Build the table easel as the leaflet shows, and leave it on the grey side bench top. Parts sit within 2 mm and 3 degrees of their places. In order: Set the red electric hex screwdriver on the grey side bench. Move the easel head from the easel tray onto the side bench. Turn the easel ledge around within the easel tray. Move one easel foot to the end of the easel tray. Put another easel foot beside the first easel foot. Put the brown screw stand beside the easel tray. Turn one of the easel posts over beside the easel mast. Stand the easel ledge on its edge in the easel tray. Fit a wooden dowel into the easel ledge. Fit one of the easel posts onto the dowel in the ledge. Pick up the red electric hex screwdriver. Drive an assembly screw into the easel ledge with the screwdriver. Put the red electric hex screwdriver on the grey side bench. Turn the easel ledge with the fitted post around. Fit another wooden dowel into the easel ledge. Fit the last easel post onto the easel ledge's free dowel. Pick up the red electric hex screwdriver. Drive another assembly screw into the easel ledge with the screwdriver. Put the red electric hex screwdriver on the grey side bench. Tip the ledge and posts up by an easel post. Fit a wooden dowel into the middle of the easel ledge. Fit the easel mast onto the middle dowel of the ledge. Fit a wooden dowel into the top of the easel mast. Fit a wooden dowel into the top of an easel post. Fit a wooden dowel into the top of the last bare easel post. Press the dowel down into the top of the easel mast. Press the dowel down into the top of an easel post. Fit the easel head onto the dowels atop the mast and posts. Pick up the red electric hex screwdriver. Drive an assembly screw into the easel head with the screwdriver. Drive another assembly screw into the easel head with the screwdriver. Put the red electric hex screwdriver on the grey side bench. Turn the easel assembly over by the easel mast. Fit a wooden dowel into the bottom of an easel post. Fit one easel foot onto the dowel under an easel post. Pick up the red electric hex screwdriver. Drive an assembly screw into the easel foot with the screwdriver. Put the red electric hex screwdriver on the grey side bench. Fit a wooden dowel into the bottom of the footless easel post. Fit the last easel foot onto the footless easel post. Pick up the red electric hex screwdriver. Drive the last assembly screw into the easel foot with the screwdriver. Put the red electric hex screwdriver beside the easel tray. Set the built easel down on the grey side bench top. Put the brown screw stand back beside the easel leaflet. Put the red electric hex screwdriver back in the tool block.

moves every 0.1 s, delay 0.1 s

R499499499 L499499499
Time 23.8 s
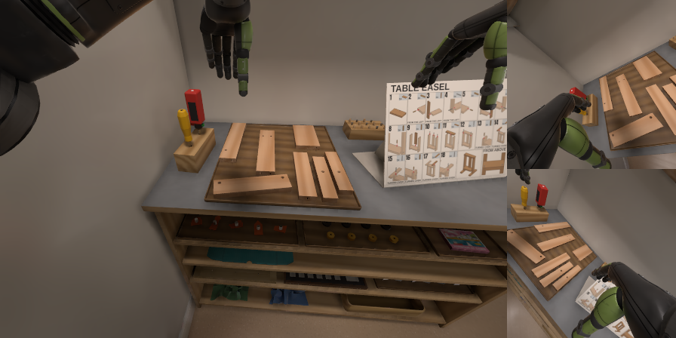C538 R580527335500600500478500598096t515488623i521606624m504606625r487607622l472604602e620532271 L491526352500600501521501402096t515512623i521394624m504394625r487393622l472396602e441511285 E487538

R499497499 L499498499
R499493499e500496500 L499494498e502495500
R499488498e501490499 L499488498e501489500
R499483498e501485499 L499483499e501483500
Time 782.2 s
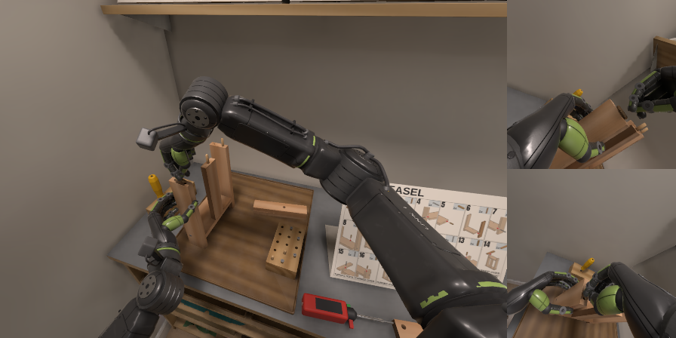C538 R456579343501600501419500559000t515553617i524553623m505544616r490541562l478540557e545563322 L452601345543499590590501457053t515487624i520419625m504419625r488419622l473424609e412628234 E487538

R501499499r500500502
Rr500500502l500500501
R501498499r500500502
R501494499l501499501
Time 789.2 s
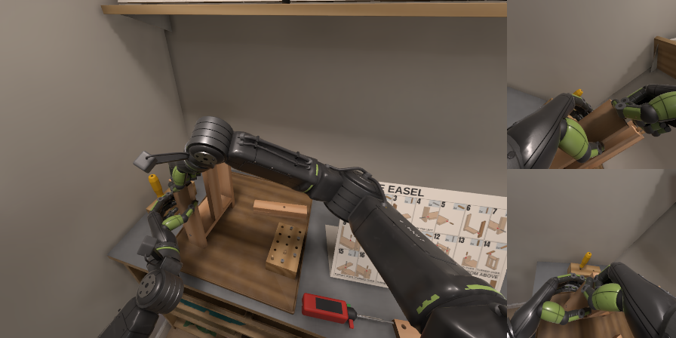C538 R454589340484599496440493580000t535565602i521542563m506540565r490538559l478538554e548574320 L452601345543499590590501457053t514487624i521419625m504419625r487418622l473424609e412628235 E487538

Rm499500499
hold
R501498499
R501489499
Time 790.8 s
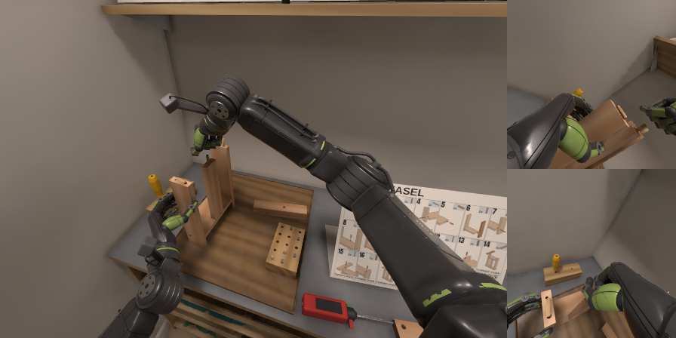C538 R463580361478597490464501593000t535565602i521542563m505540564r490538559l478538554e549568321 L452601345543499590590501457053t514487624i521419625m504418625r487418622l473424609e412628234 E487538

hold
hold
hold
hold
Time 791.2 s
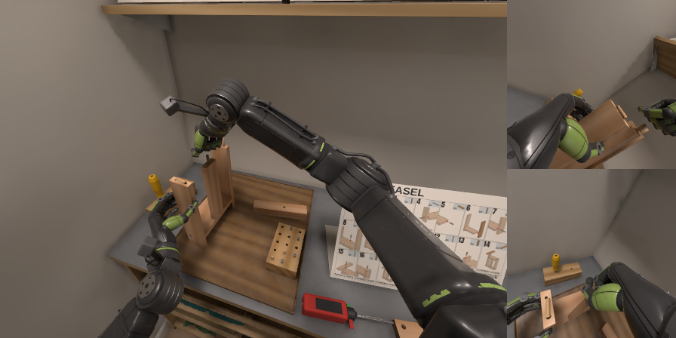C538 R463580361478597491464501593000t535565602i521542563m505540564r490538559l478538554e549568321 L452601345543499590590501457053t514487624i521419625m504418625r487418622l473424609e412628234 E487538

hold
hold
hold
hold
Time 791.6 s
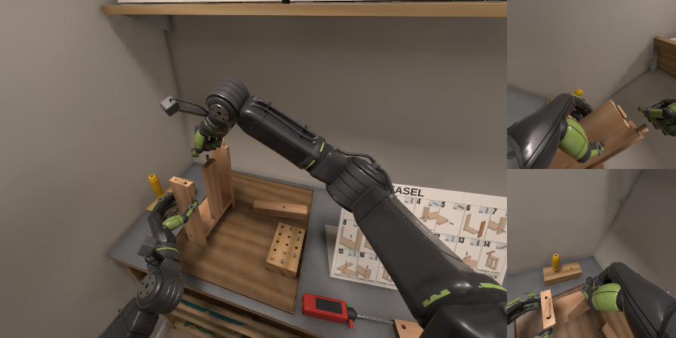C538 R463580361478597491464501593000t535565602i521542563m505540564r490538559l478538554e549568321 L452601345543499590590501457053t514487624i521419625m504418625r487418622l473424609e412628234 E487538

hold
hold
hold
hold
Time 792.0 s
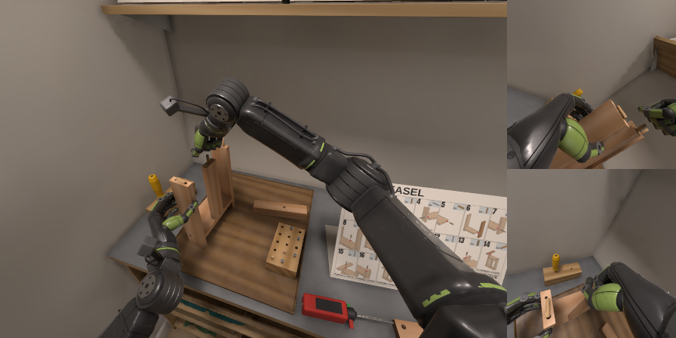C538 R463580361478597491464501593000t535565602i521542563m505540564r490538559l478538554e549568321 L452601345543499590590501457053t514487624i521419625m504418625r487418622l473424609e412628234 E487538

hold
hold
hold
hold
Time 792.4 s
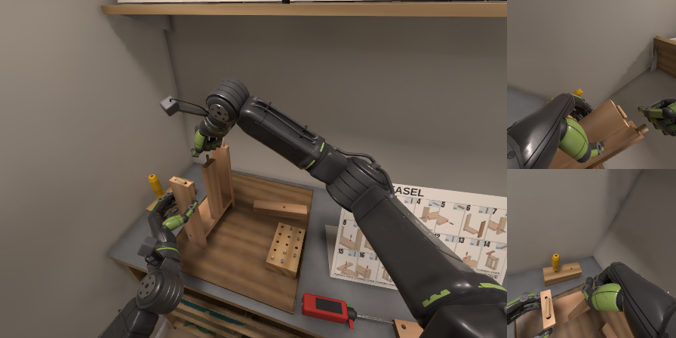C538 R463580361478597491464501593000t535565602i521542563m505540564r490538559l478538554e549568321 L452601345543499590590501457053t514487624i521419625m504418625r487418622l473424609e412628234 E487538

hold
hold
hold
hold
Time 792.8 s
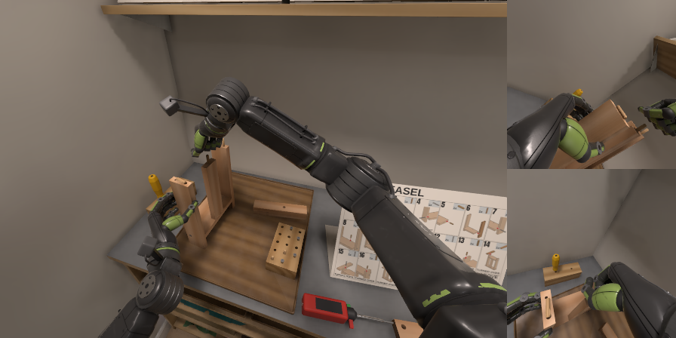C538 R463580361478597491464501593000t535565602i521542563m505540564r490538559l478538554e549568321 L452601345543499590590501457053t514487624i521419625m504418625r487418622l473424609e412628234 E487538

hold
hold
R501491499
R501483499
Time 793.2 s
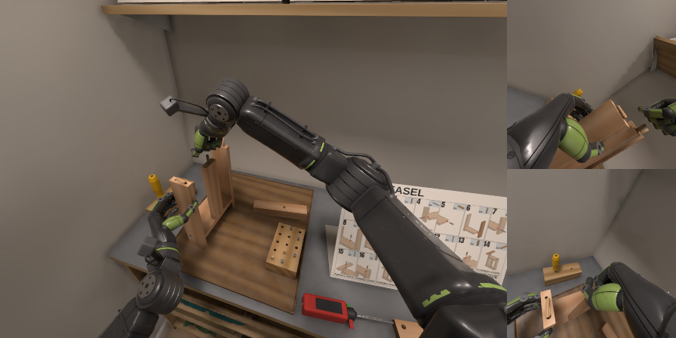C538 R463580361478597490464501593000t535565602i521542563m505540564r490538559l478538554e549567322 L452601345543499590590501457053t514487624i521419625m504418625r487418622l473424609e412628234 E487538

R500480499
R500484499e499487501
R501488499e499490501
R502492499
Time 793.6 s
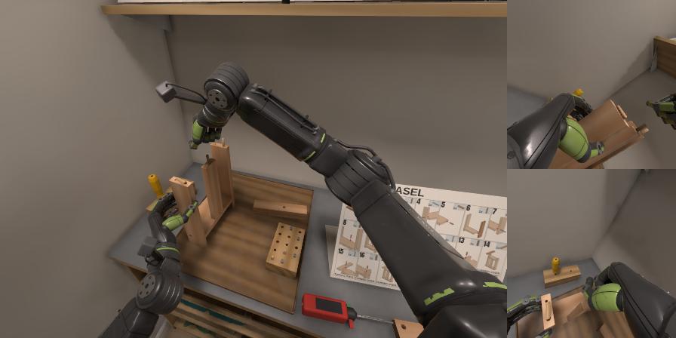C538 R463572361478597491464501593000t535565602i521542563m505540564r490538559l478538554e548562322 L452601345543499590590501457053t514487624i521419625m504419625r487418622l473424609e412628235 E487538

R501496499
hold
hold
hold
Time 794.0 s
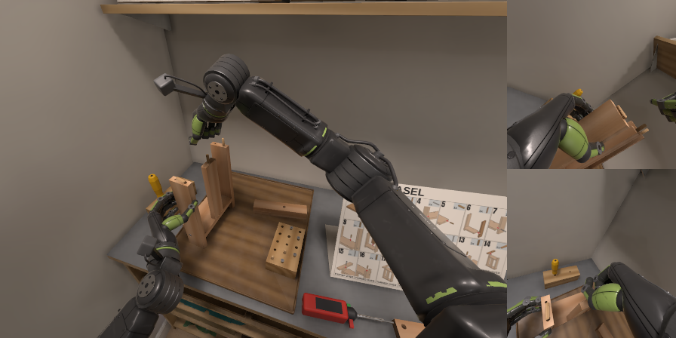C538 R464571361478597491464501593000t535565602i521542563m505540564r490538559l478538554e548561322 L452600345543499590590501457053t514487624i521419625m504418625r487418622l473424609e412628235 E487538

Ri500500501
Rt499494506i500494512m501500501
Rt496478518i500499539m501501503r500500501l500500501
Rt493449523i500529558m501501505r500500502l500500502
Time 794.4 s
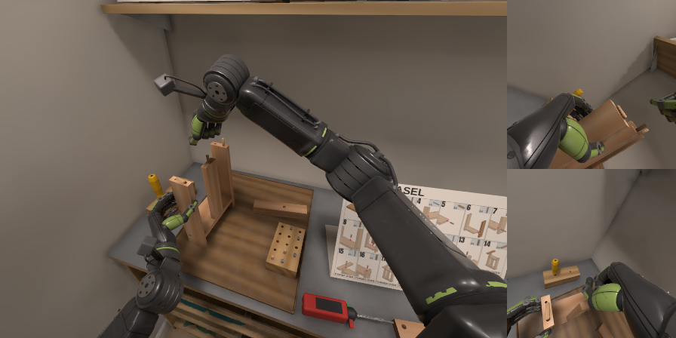C538 R463571361478597491464501593000t535560607i520537571m505540564r490538559l478538554e548561322 L452600345543499590590501457053t514487624i521419625m504418625r487418622l473424609e412628235 E487538

Rt485438514i496565547m500503508r500501505l501500502
Rt487450503i496557521m500502507l501501504
Rt488472496i496533498m500502505l501500502
Rt493489497i498513497r500501501
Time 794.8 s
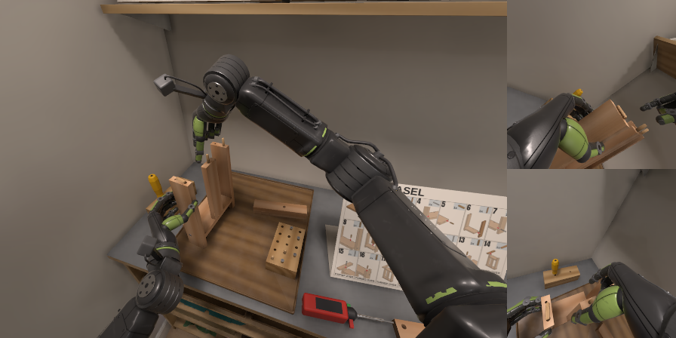C538 R463571361478597491464501593060t521495625i517596627m506543573r490539564l479538558e548561322 L452600345543499590590501457053t514487624i521419625m504418625r487418622l473424609e412628235 E487538

Rr500501501l500501501
Ri499503499l500501501
Rr499501501
Rl500500501
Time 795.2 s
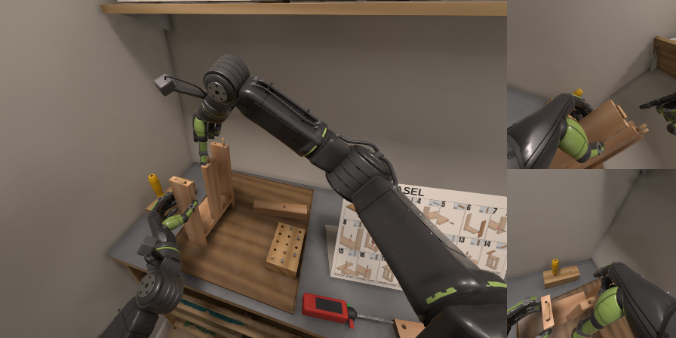C538 R463571361478597491464501593071t515488623i515605624m506544574r490540565l479539559e548561322 L452600345543499590590501457053t514487624i521419625m504418625r487418622l473424609e412628235 E487538

Rr500500501
hold
hold
R497491493500507502500t500503501i500497501
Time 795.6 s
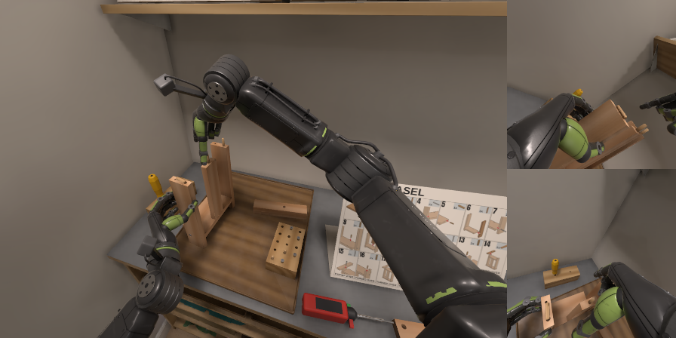C538 R463571361478597491464501593071t515488623i515605624m506544574r490540566l478539560e548561322 L452600345543499590590501457053t514487624i521419625m504418625r487418622l473424609e412628235 E487538

R493484487501514504500t500511501i500489501
R491480483501517504500t500511501i500489501
R491481482500518503500t500511499i500487496e488483499
R490484482500518504500t500509495i500487488e490474499
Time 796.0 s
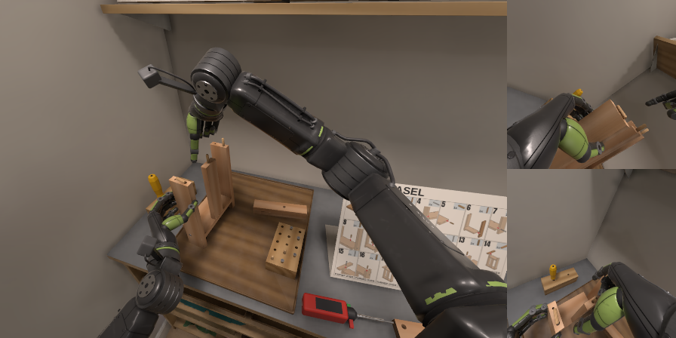C538 R460565356472596496484499599054t515499624i515594625m506544574r490540566l478539560e543557322 L452600345543499590590501457053t514487624i521419625m504418625r487418622l473424609e412628234 E487538

R491489483501518504500t500511489i501486483e493473498
R492495483501519504500t500512484i501490488e492475497
R492500483500518504500t501511487i501490494e489476496
R494507485500518504500t501512493i501491499e491480496
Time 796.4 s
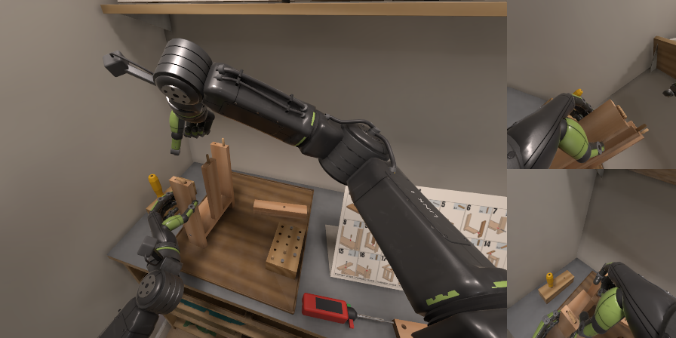C538 R456562349467594506512498599030t516514611i516576608m506544574r490540566l479539560e540546321 L452601345543499590590501457053t514487624i521419625m504418625r487418622l473424609e412628235 E487538

R496515488500519504500t501509498i501488500e491484496
R498521492500518504500t501510499i501490500e490487496
R500525494500517504500i501495500e492492497
R502524496500515504500t501505500i501497500e491494497
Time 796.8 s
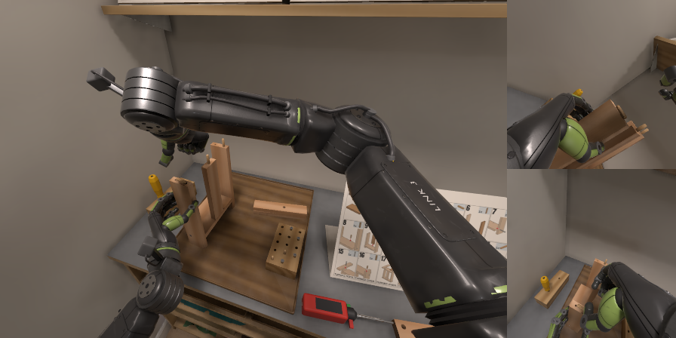C538 R454570346464592516539499592011t517527606i518563608m506543574r490540566l479539560e537540319 L452601345543499590590501457053t514487624i521419625m504418625r487418622l473424609e412628235 E487538

R502519497500513503500t500503500i500496499
R502513498500509502500t501508496i503486493m500500498r500501498l500501498
R501507499500505501500t500502500i499500500m501500500r499500500l501500500
R501503499t501506497i500496498m500500499r500500499l501500500
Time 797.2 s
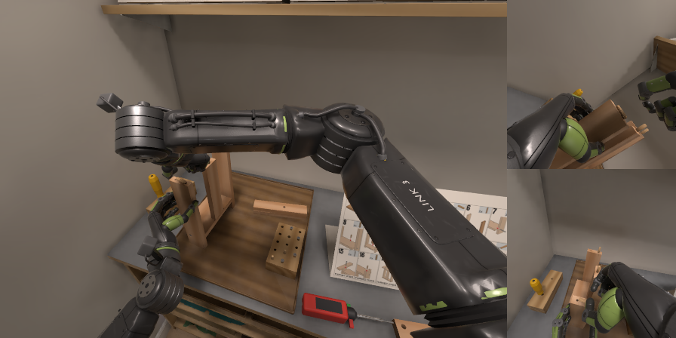C538 R454577345464590523554500584000t518534605i521553604m506543573r490541565l478539559e534541319 L452601345543499590590501457053t514487624i521419625m504418625r487418622l473424609e412628235 E487538

Rt500498502i498507503m500500501r500500501l500500501
Lt503448480i500531492m500518495r501508499
hold
hold
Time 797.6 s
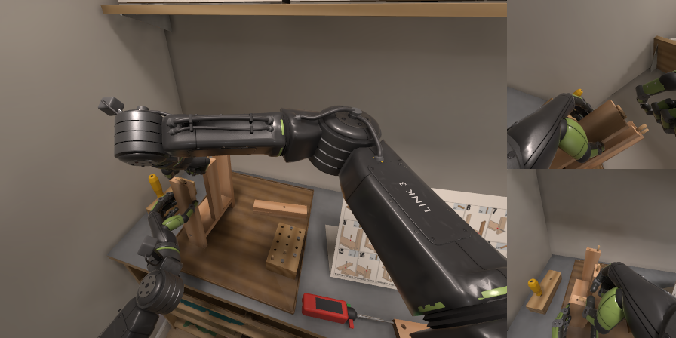C538 R454578345464590523555500584003t518534606i519560607m506543574r490540566l478539560e534541319 L452601345543499590590501457053t514487624i521419625m504419625r488418622l473424609e412628235 E487538

hold
R501502499t500502500i500498500
R501505499t500507497i500494497m500500499r500500499l501500499
R501506499t500501500i500499500m499500500r500499500l501500500
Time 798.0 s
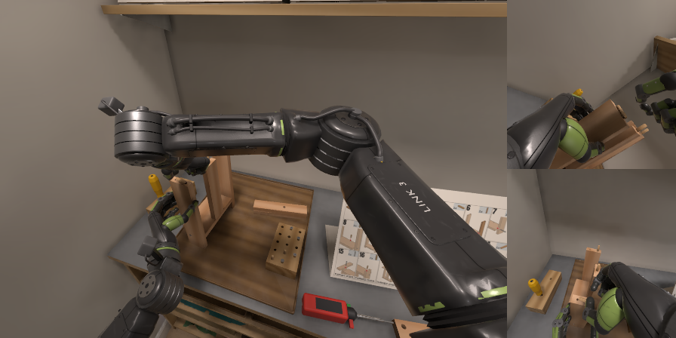C538 R454579345464591523555500584002t518534606i518559607m506543574r490540566l478539560e534542319 L452601345543499590590501457053t515487624i521419625m504419625r488418622l473424609e412628235 E487538

R502505499t501508495i502492496m500500498r500500499l500500499
R502506500t500497501i500501501m500500501r500500501l500500501
R501506500t500504498i500495498m500500499r500500499l500500499
R501504499t499496503i498505503m500500501r500500501l500500501
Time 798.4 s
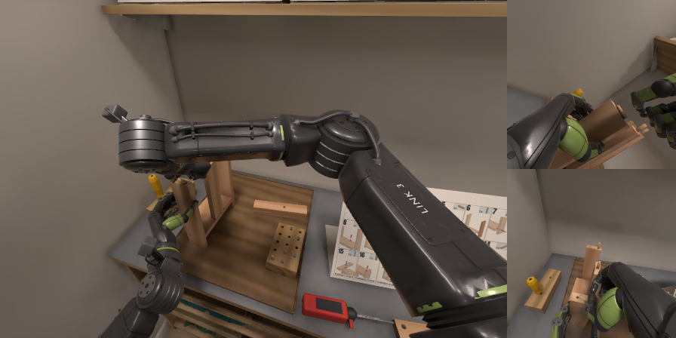C538 R455582345464590523555500584000t518538604i519555606m506543574r490540566l479539559e534544319 L452601345543499590590501457053t515487624i521419625m504419625r488418622l473424609e412628235 E487538

R501503498500499499500i499504502
hold
hold
hold
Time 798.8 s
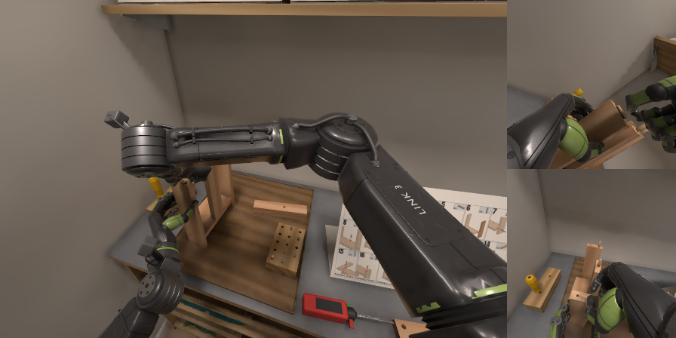C538 R455583345465591523554500584000t517536606i518559608m506543574r490540566l478539560e534545320 L452601345543499590590501457053t515487624i521419625m504419625r488418622l473424609e412628235 E487538

hold
hold
hold
hold
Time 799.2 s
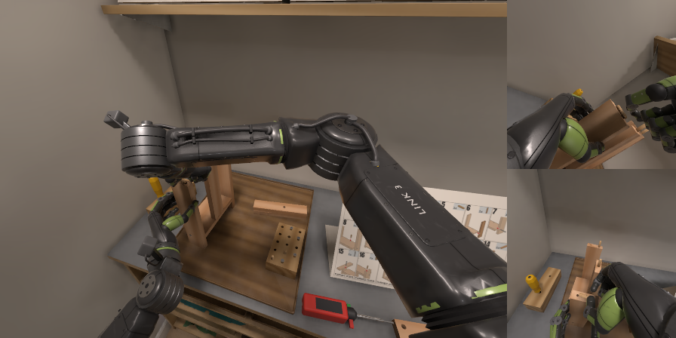C538 R455583345465591523554500584000t517536606i518559608m506543574r490540566l478539560e534544320 L452601345543499590590501457053t515487624i521419625m504419625r488418622l473424609e412628235 E487538

hold
hold
hold
hold
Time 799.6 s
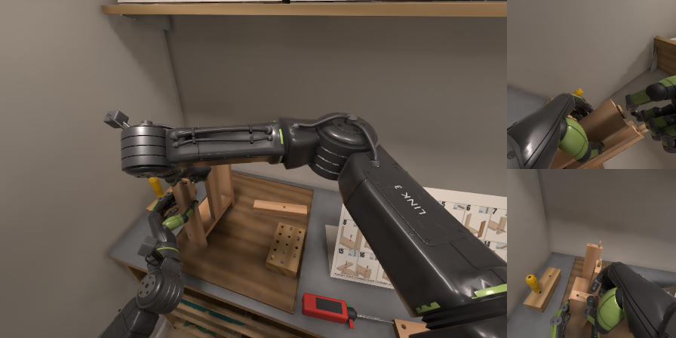C538 R455583345465591523554500584000t517536606i518559608m506543574r490540566l478539560e534544320 L452601345543499590590501457053t515487624i521419625m504419625r488418622l473424609e412628235 E487538

hold
hold
hold
hold
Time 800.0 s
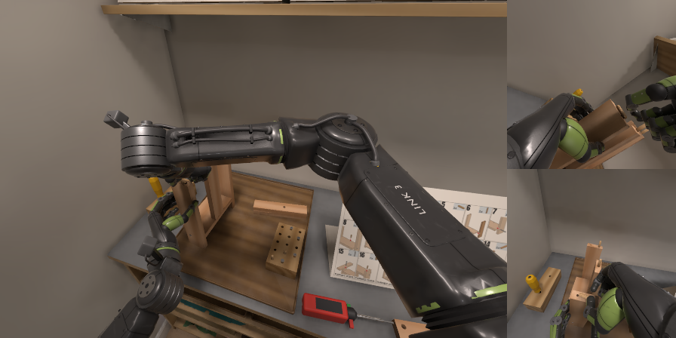C538 R455583345465591523554500584000t517536606i518559608m506543574r490540566l478539560e534544320 L452601345543499590590501457053t515487624i521419625m504419625r488418622l473424609e412628235 E487538

R502502500
R502504500501500501500
R502504499
R501503499
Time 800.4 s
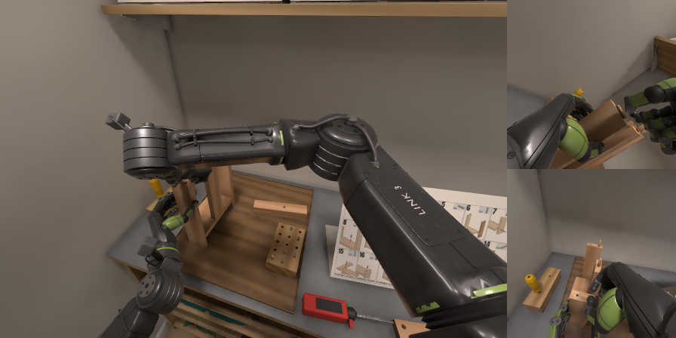C538 R455585345464590523554500584000t517536606i518559608m506543574r490540566l478539560e535546320 L452601345543499590590501457053t515487624i522419625m504419625r488418622l473424609e412628235 E487538

R501503500
R501502499
R501501499
hold
